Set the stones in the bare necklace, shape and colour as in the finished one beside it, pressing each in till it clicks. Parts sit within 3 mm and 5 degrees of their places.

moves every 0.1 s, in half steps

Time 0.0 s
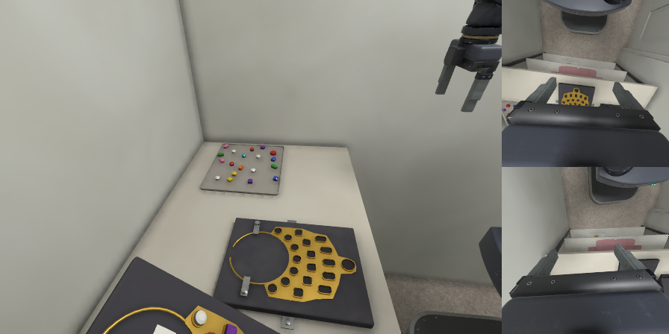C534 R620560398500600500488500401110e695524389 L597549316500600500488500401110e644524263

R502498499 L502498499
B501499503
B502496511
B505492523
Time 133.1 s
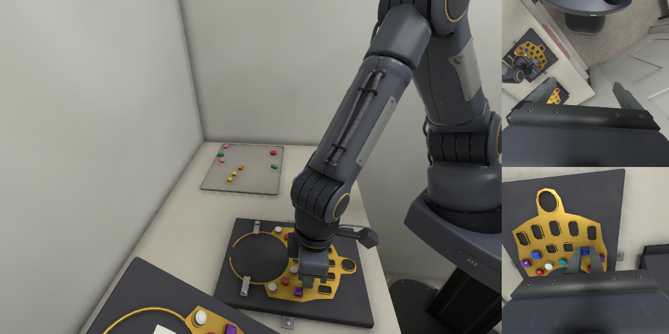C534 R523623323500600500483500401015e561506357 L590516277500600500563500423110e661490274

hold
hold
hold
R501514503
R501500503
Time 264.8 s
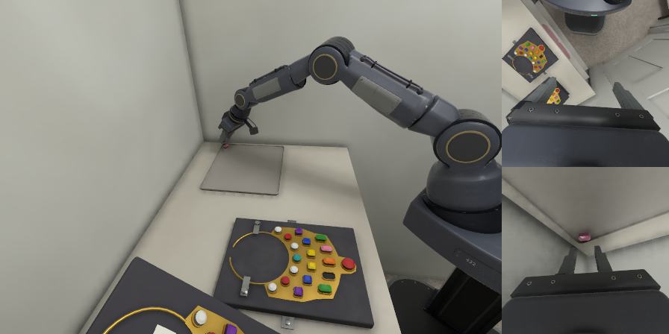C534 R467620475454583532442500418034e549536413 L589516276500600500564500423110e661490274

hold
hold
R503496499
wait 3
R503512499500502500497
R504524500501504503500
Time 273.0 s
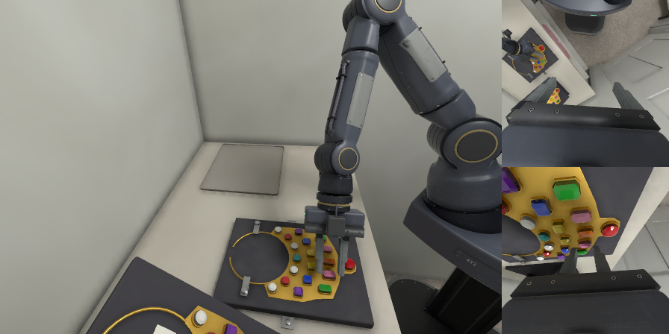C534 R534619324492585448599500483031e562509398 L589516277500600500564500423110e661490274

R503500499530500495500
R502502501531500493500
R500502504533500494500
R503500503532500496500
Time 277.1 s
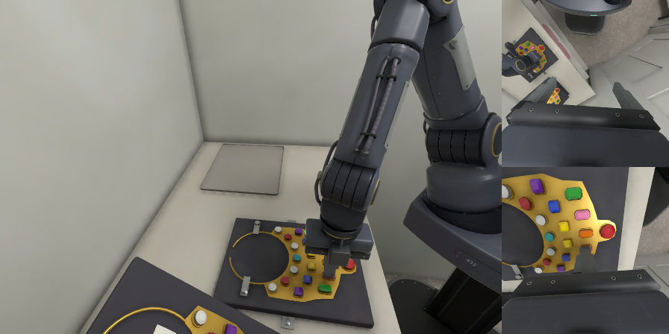C534 R534621325500600500599500483000e563503367 L589516276500600500564500423110e661490274

hold
hold
hold
hold
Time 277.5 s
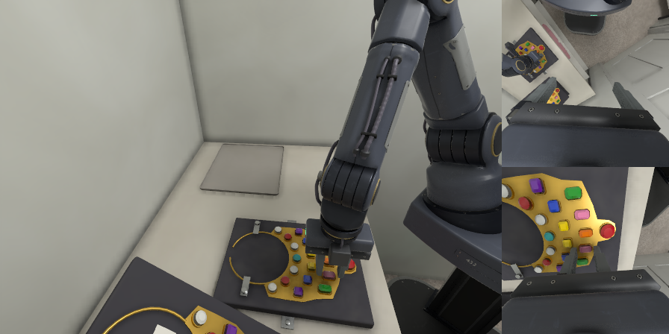C534 R534620325500600500599500483031e563503367 L589516276500600500564500423110e661490274

R502504501
R502508501
R502510501
R502508501
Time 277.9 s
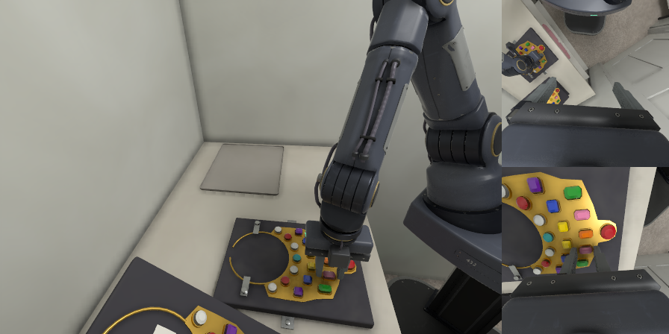C534 R534622325500600500599500483031e563503367 L589516276500600500564500423110e661490274

hold
hold
R502498501500500500469
hold
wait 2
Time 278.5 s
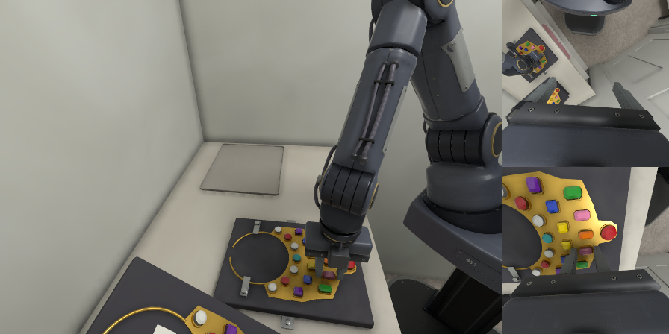C534 R534623325500600500599500483031e562504366 L589516276500600500564500423110e661490274

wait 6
R500496500
hold
hold
hold
hold
R500498500
R500500500499500502510
R500500500500500500508
hold
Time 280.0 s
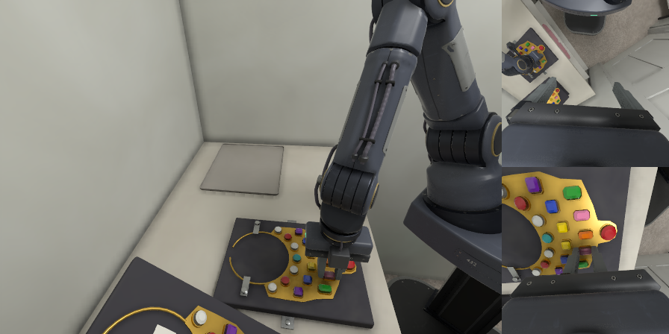C534 R534623325500600500599500483023e562504366 L589516276500600500564500423110e661490274

hold
hold
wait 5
R504500502
hold
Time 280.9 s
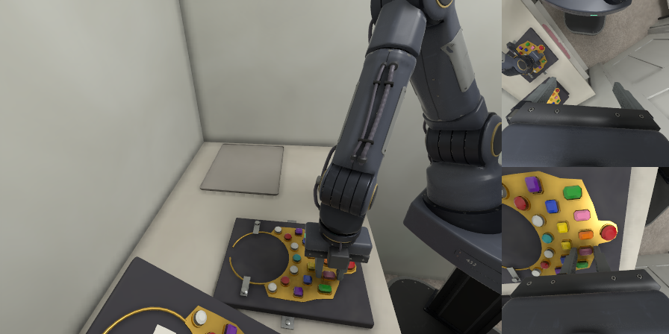C534 R534623325500600500599500483031e562504366 L589516276500600500564500423110e661490274

hold
hold
R502486501
R502474501
R503472499497508501500
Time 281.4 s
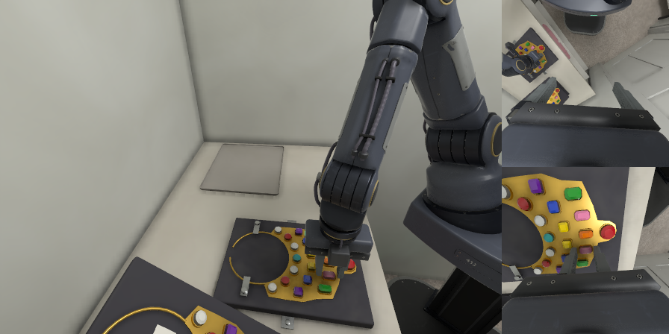C534 R534620325500600500599500483031e563503368 L589516276500600500564500423110e661490274

R504476500497518503500
R506480502495528502500
R507482503495534502540
R508482501495536502540
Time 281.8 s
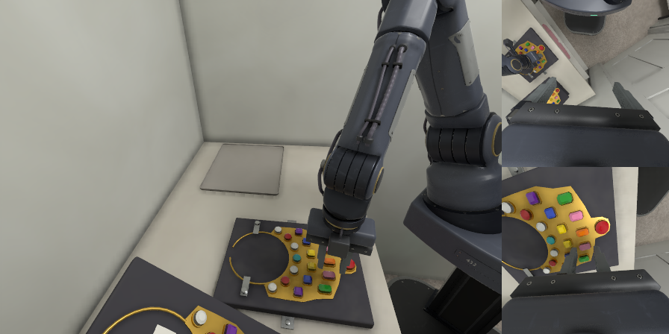C534 R535616325499600497594500465031e567500370 L589516276500600500564500423110e661490274

R510482502494536504540
R509484504494536504540
R510484502494534504540
R509482504494536504540
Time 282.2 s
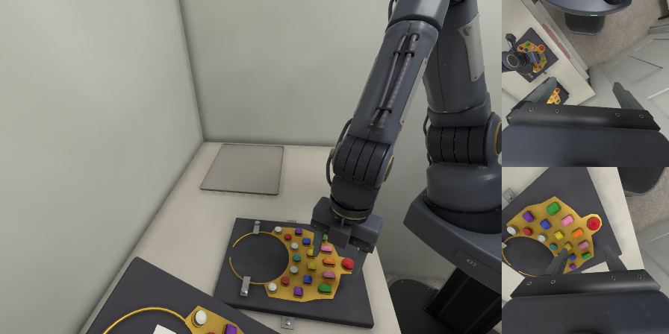C534 R537613326494600493580500441071e572497372 L589516276500600500564500423110e661490274

R509484504494536504539
R511484505496536505500
R511484505496536505500
R511484505495536507500
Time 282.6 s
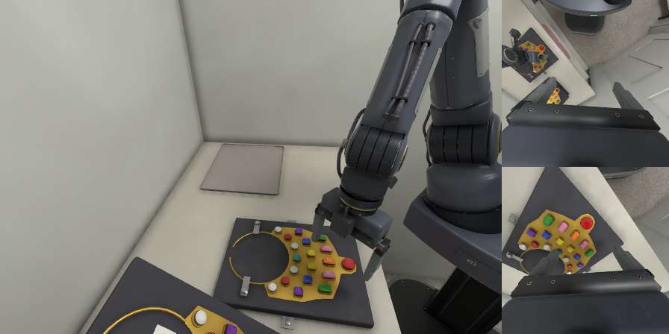C534 R538609326489599492561500421110e578494374 L589516276500600500564500423110e661490274

R510484506495536507500
R510484506498536506500
R510484506498536506500
R510486506497536507500
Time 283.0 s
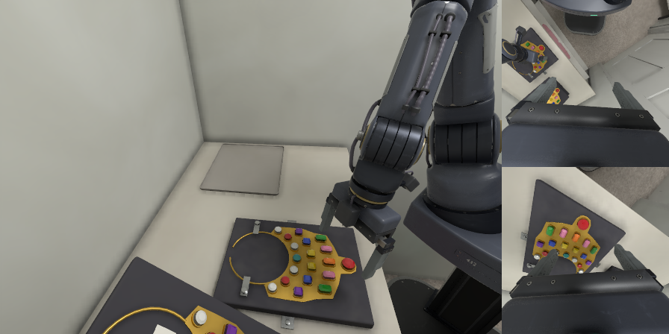C534 R540606328483598493538500408110e583492376 L589516276500600500564500423110e661490274

R512486507497536507500
R512486507500536506500
R512486507500536506500
R511486509499536508500
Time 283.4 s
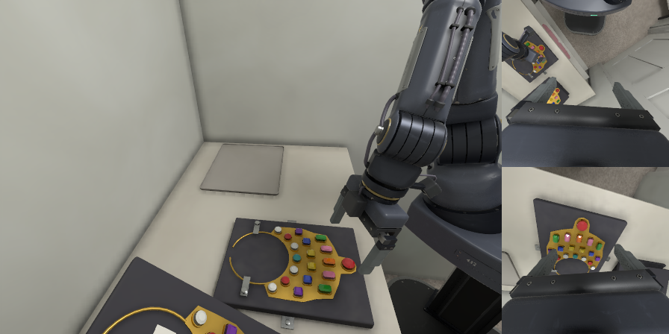C534 R542603329476597497512500401110e586491377 L589516276500600500564500423110e660490274

R511486509500534506500
R512488507500532506500
R511490505500528504500
R510492506500518504500
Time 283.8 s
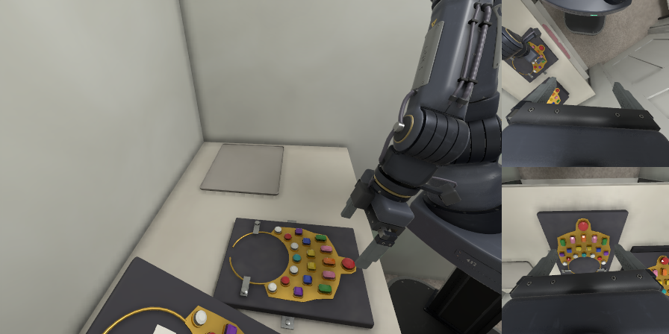C534 R544601331472596503489500401110e589490378 L589516276500600500564500423110e660490274

R508494506501512503500
hold
hold
hold
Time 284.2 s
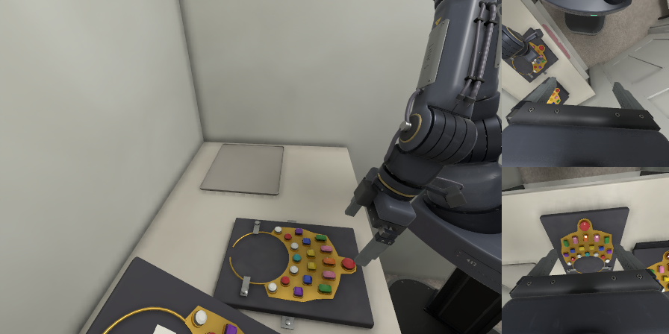C534 R545600331471596505483500401110e589490378 L589516276500600500564500423110e660490274

hold
hold
hold
hold
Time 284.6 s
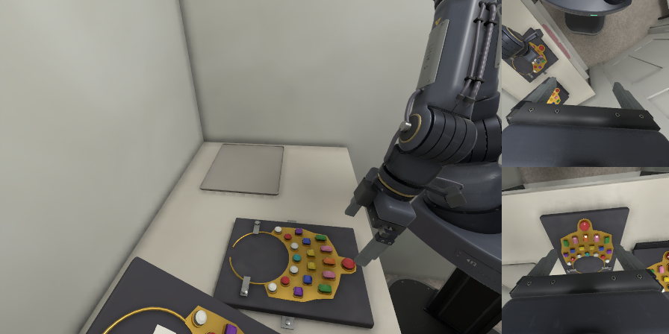C534 R545601331471596505483500401110e589490378 L589516276500600500564500423110e661490274

hold
hold
hold
hold
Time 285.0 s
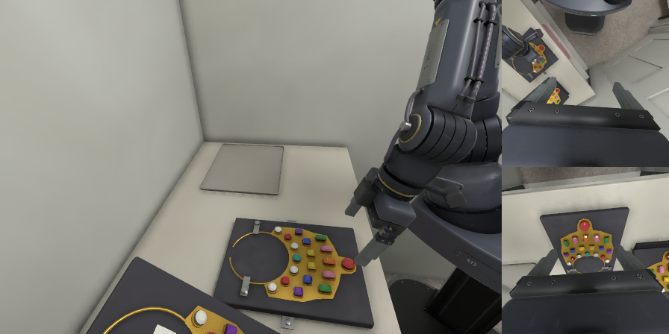C534 R545601331471596505483500401110e589490378 L589516276500600500564500423110e661490274

done
